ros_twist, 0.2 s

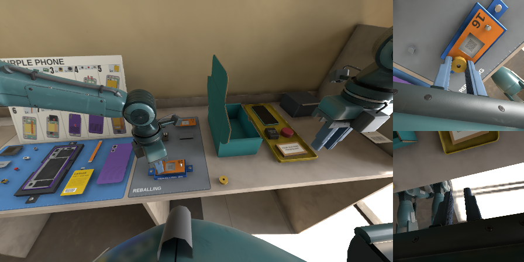R 316 -336 955, -1 -1 -100, 0 -100 1, 20. L 378 84 836, 0 1 -100, -92 -38 0, 24. Base. Head -6 42. Camera 112 -8 1212, 74 -7 -67, -10 -99 0

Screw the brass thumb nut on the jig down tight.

right_twist: {linear: {x: 0.000, y: 0.000, z: 0.000}, angular: {x: 0.00, y: 0.00, z: 0.00}}
right_gripper: {position: 0.020}
left_twist: {linear: {x: -0.001, y: -0.003, z: 0.000}, angular: {x: 0.00, y: 0.00, z: -0.02}}
left_gripper: {position: 0.036}
cmd_vel: {linear: {x: 0.000, y: 0.000}, angular: {z: 0.00}}
head: {pan: 0.00, tilt: 0.00}
